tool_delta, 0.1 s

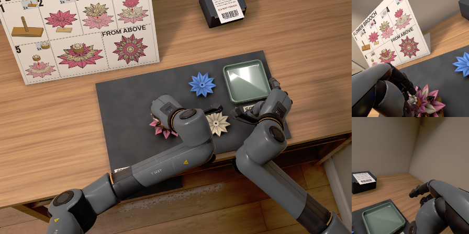R 240 1103 442, -17 89 41, 69 -19 70, 71, tips 17 -13 122, 29 105 124, 6 44 75, -13 40 67. L -7 1193 426, -2 100 2, 66 3 -75, 16, tips 17 -31 123, 25 -64 124, 6 -63 124, -14 -43 57. Camera 1280, 1 94 33, 100 -1 0

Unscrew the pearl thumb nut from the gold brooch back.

R501499500500500500499t500500500i500500500m500499500r500500500 L499499500500500500502t500501500i500498500m500498500r500501500
